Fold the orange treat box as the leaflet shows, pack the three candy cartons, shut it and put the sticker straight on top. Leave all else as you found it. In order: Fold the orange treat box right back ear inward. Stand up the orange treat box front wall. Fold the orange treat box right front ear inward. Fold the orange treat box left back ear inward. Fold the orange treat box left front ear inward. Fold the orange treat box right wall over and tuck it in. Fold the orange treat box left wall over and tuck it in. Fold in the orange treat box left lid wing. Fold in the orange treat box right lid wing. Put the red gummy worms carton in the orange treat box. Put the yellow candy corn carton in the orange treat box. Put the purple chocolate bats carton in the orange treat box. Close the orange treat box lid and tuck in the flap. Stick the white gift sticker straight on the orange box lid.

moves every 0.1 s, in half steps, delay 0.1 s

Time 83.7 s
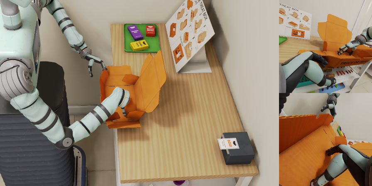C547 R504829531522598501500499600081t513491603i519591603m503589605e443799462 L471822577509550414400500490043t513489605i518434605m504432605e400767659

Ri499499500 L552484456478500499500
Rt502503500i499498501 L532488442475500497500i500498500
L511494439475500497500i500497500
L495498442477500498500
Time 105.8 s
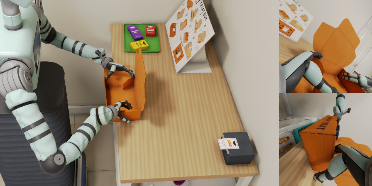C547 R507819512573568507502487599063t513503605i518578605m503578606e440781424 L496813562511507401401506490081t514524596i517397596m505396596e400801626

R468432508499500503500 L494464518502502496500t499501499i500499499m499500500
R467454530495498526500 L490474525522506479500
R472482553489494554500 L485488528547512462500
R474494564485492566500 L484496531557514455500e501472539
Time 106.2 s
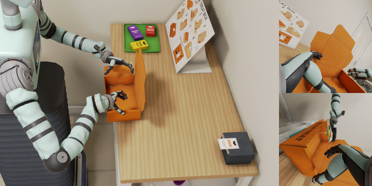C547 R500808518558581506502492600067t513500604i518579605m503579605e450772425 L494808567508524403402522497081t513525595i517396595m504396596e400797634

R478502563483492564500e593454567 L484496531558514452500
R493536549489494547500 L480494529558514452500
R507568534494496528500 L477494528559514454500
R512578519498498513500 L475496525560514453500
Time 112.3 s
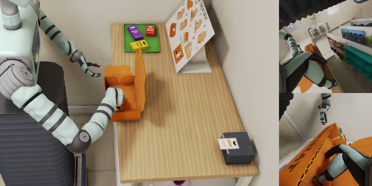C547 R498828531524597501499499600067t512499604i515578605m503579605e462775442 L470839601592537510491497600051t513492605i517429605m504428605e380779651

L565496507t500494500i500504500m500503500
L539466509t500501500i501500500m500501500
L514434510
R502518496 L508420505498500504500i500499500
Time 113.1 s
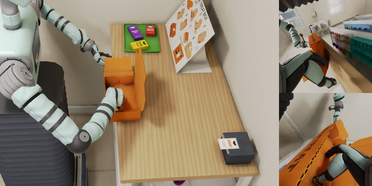C547 R498828531524597501499499600067t512499604i515578605m503579605e462775442 L483817600588547510488502599048t513491605i518431605m504430605e382778652

L523450450489494516500e523552462
L523456450491494515500e534546464
L526458446491494515500e549542465
L537466430487494517500e572548453
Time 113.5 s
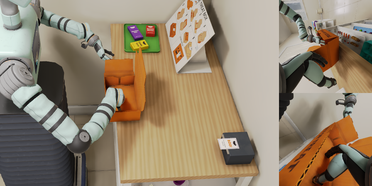C547 R498828531524597501499499600067t512499604i515578605m503579605e462775442 L487807591581557509483508598048t513491605i518431605m503431605e387786646

L546476415488494519500e591550439
L550494417493496511500e581542433
L546512427496500505500e559534435
L536528445i500499500
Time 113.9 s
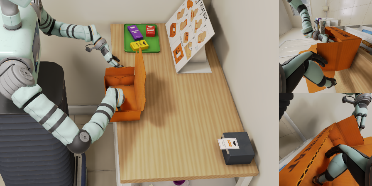C547 R498828531524597501499499600067t512499604i516578605m503579605e462775442 L497803572574567508478513597047t513491605i518432606m503430605e407798630

L528540461i500496500
L520544478
L513544490i501495500
L506544499i501496500
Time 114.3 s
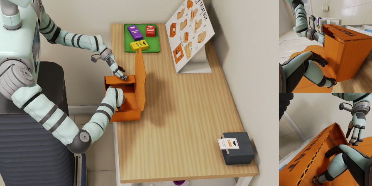C547 R498828531524597501499499600067t512499604i516578605m503579605e462775442 L502811565574567507478514597048t513491605i517432605m503430605e409801624

L503540505
L503524505i501498500
hold
Li501501500
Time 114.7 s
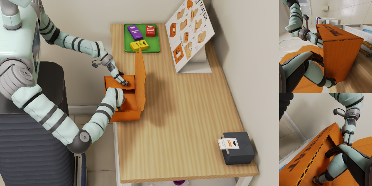C547 R498828531524597501499499600067t512499604i516579605m503579605e462775442 L503818565574567507478514597050t513491605i517428605m503430605e408801624

L501500502
Lt500498500i501500500m500503500
L502504503504502502500t500496500m500505500
L501508506506504506500t500496500i500501500m500505500
L503508508506504506500t500496500m500505500
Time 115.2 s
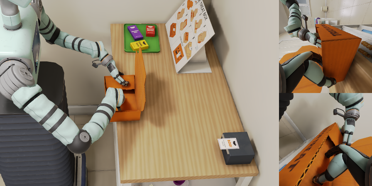C547 R498828531524597501499499600066t512500604i516579605m503579605e462775442 L502819565573568507479512597045t513488605i517426605m503434605e408800625

L503508508506504506500t500496500m500505500
L501508509507506507500t500496500m500501500
L502508511507506507500t500496500m501500500
L504508510504506507500t500496500
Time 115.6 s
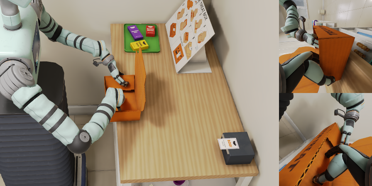C547 R498828531524597501499499600066t512500604i516579605m503579605e462775442 L502820567570571507483507598041t513484605i517427605m503435606e411798628

L502510511504506507500t500496500
L501510509506506506500t500496500
L503508508506506506500t500496500
L503508508505504508500t500496500
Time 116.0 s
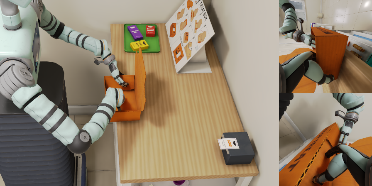C547 R498828531524597501499499600066t512500604i516579605m503579605e462775442 L502822568568573507487503599037t513480605i517427605m503434606e414796631

L501510506505504508500t500496500m500501500
L502510503504506507500t500496500
L504508502506506506500t500499499i500503500m500502499
L504504502505506504500t501490497i500509500m500505499
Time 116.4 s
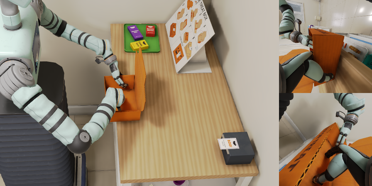C547 R498828531524597501499499600066t512500604i516579605m503579605e462775442 L502824569564576507491499600033t513476605i517428605m503433606e416794632

L503502501504504502500t502481493i500515499m501509498
L503502501503504501500t502476489i500519497m501511497
Lt502479489i500518496m501510497
L500500500t502480490i500517497m500508498
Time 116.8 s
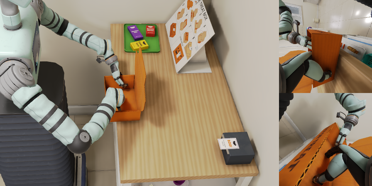C547 R498828531524597501499499600066t512500604i516579605m503579605e462775442 L502825569564577506494497600019t514468602i517435605m504438604e418793633

Lt502478489i500518496m500510497
hold
L502500499498496501500t502477489i500519496m500511498
L502500499491488501500
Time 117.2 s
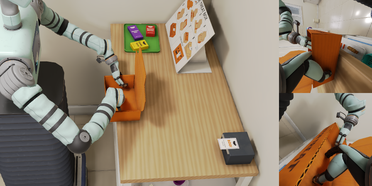C547 R498828531524597501499499600067t512499604i516579605m503579605e462775442 L502825569564577507493497600018t514468602i517436605m503439604e418793633

L500500500485482498500e468526480
L501500502482478497500t503476488i500516496m501509497
L503498501482478497500
L503496498482478497500t505474487i499515496m501511497
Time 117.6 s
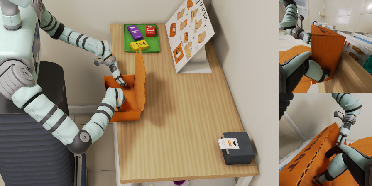C547 R498828531524597501499499600067t512499604i515578605m503579605e462775442 L502825569564577506478510597013t512467602i518442604m504441604e411798628

L503496498483478499500
L503496498490486499500t506475487i499511497
hold
Li500505498
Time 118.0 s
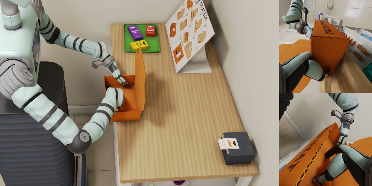C547 R498828531524597501499499600067t512499604i515578605m503579605e462775441 L502825569563577507469517593006t511464602i517447603m504444604e407801625

Lt507477487
hold
L503496493497500499500
Lt507474486i500507498m499510496
L503496493500502496500t506478489i500505499m499509497
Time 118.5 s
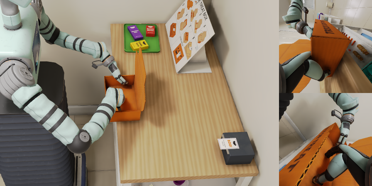C547 R498828531524597501499499600067t512499604i515578605m503579605e462775441 L502825570563577507468517593005t512464602i517448603m504445604e407801625

L505496492509508485500t506482492i500501500m499507498
L506496494515514474500t506485494i500498501m500506499
L507504496511512479500t505487495i500497501m500504499
L504514495t502487495i500496501m500503499
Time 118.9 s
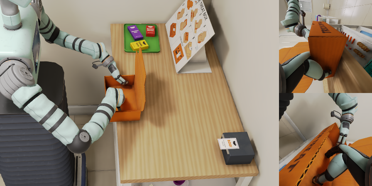C547 R498828531524597501499499600067t512499604i515578605m503579605e462775442 L503824569572569508476514596007t516466603i518447604m503446605e407800627

L504520495t498488496i500501500
L505524497t498489496i500501500m500502499
L503524498t499489496m500501499
Lt500490496i500499500
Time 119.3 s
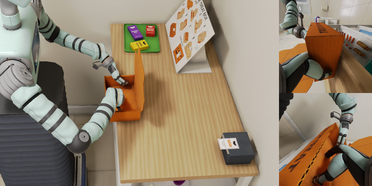C547 R498828531525597501499499600067t511499604i515578605m503579605e462775442 L503825569571570507477514596008t513467604i518447604m503447604e407800627

hold
hold
L507510500t501492498
L506500499t501497499
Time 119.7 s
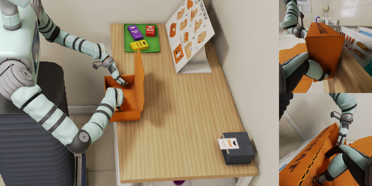C547 R498828531525597501499499600066t511500604i515579605m503579605e462775442 L503825569570571507477514596009t512468604i518446604m503447604e407800627

L504494500t500501500m500499500
L502484499t499501500i500499500m500498500
L493462497t499502500i500498500m500497500e488502496
L486442497t500502500i500497500m500497500
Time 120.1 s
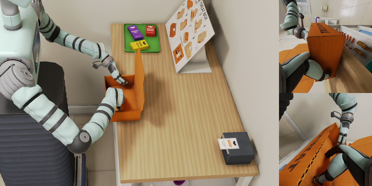C547 R498828531524597501499499600067t512499604i515578605m503579605e462775441 L503823569572569507478513597012t513470604i518445604m503446604e407800627

L477434493501500497500t500507500i500494501m500494501
L472428496t500517500i500487501m500488501
L475424527496498500500t500523499i500482501m500484501
L483420555486494504500t500522500i500480501m500481501e489470551
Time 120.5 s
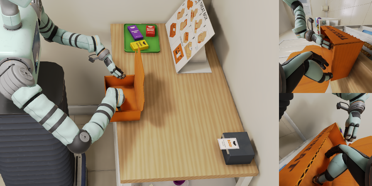C547 R499828531524597501499499600067t512500604i515579605m503579605e462775442 L497807569574567508478514596032t512480605i518436605m503437605e405798631

L494410532466486509500t500520500i500481500m500481501e499486522
L501400494446478515500t501517500i500486499m500482500e516510481
L511394484435474517500t501513498i500492498e528520461
L519392488432472516500e536518456
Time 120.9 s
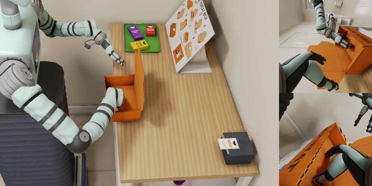C547 R498828531524597501499499600067t512499604i515578605m503579605e462775442 L495787573568574495464539584080t513505605i518413605m503414606e408798630

L526394496432472516500e546514453
L537404498435474517500t500502500e556512446
L568438493447478514500e565506438
L597480485461484510500e560504434
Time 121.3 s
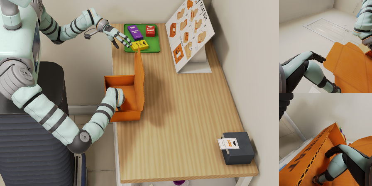C547 R498828531524597501499499600067t512499604i515579605m503579605e462775442 L500767571562574473445565552081t513510603i518414605m503410605e416800622

L589530480475490506500
L562566478488498503500
L528552485497522499500
L505520492505546497500e520460582
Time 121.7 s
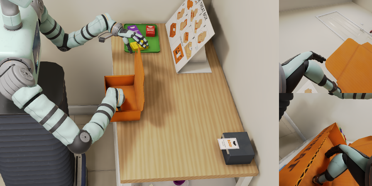C547 R499828531524597501499499600066t512500604i516579605m503579605e462775442 L517772566559571461439571536081t513511603i518414605m503410605e424800614

L498506497508558497500e536444584
L500502496506562499500i500496499
L504500491506562499500i500495498
L502500487507558496500e557458505
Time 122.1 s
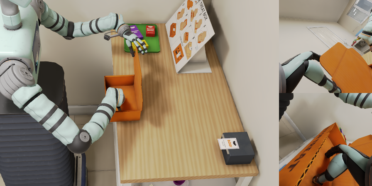C547 R499828531524597501499499600067t512499604i515578605m503579605e462775441 L516774564539572443461569561081t514511603i518413605m503410605e434788628

L489498490507548484500t499499500e536480490
L477500493507538474500
L472504494513534468500t496497501
L471508492521534466500t494496501i502500500
